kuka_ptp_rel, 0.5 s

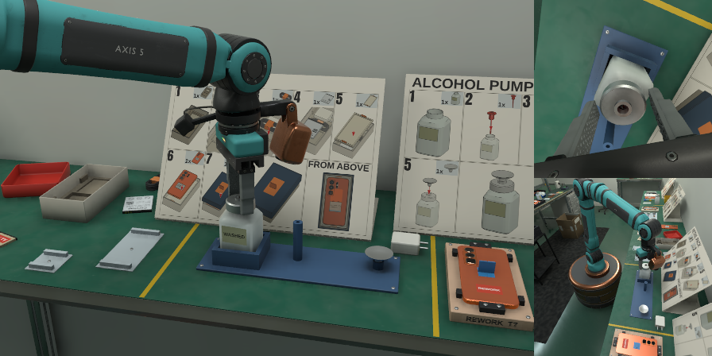R joints 0 4 101 0 76 20, 689 2 113, 0 0 -100, 33 94 0, 58. Camera 165 -717 518, 58 72 -38, 77 -63 -1

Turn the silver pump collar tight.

PTP_REL {A1 -0.18, A2 0.08, A3 -0.07, A4 -0.35, A5 0.20, A6 -10.84}
